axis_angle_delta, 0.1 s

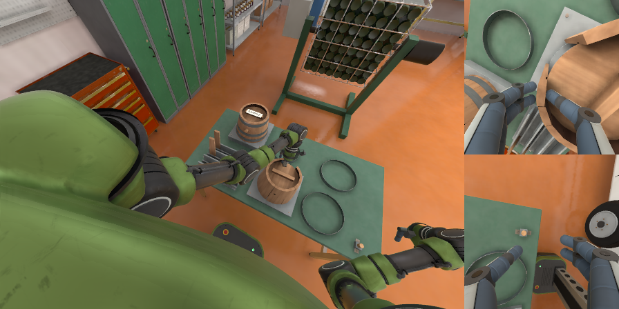R 427 -576 264, -23 -26 -94, -93 -24 30, 59, tips 0 -39 145, 12 37 146, -12 37 146. L 627 -8 194, 21 9 -97, -90 -38 -23, 14, tips 0 15 145, 12 -16 146, -12 -16 147. Base. Camera 93 31 1003, 44 25 -86, 50 -87 0

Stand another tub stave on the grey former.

right gripper: 5.9; thumb: 0.0 0.0 0.0; index: 0.0 0.0 0.0; middle: 0.0 0.0 0.0
left position: -0.2 1.1 2.7; rotation: -0.03 -0.15 0.99 4.0; gripper: 2.3; thumb: 0.0 0.5 0.0; index: 0.0 -0.3 0.0; middle: 0.0 -0.4 0.0
base: 0.0 0.0 0.0
